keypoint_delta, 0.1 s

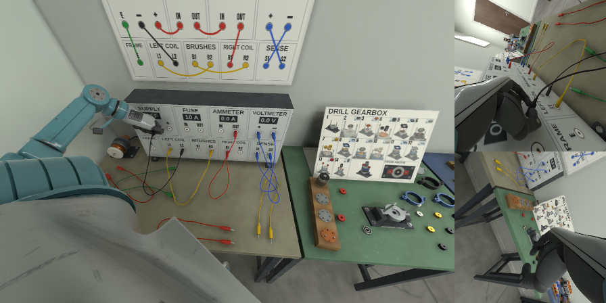R 501 461 -61, 39 92 6, -15 0 99, 11, tips 18 28 106, 17 66 108, 6 43 74. L -288 441 535, 7 89 45, -99 0 14, 2, tips 19 -35 106, 19 -58 107, 6 -45 63. Base. Head 40 46. Camera 624, 0 72 70, 100 0 0

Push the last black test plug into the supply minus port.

R500500501501500495500500504t500500500i500500499m500500500 L499499509507499499498499499t502475482i505522483m500500500
